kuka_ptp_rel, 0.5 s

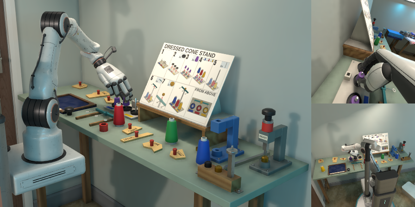R joints -38 23 96 -71 97 126, 593 193 876, 35 -7 -93, -11 -99 3, 20, tips 21 44 176, 34 86 178, 9 86 178, -14 61 79, -31 59 72. Torso joints 376. Base. Camera -618 -1506 1490, 61 74 -30, 77 -64 0

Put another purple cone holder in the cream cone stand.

PTP_REL {A1 0.04, A2 1.35, A3 0.96, A4 0.71, A5 -2.34, A6 2.51}
GRIP(6.2)
SET_thumb({thumb_x -0.2, thumb_y -6.5, thumb_z 1.9})
SET_index({index_x 0.8, index_y 4.2, index_z 1.0})
SET_middle({middle_x 0.4, middle_y 3.6, middle_z 1.1})
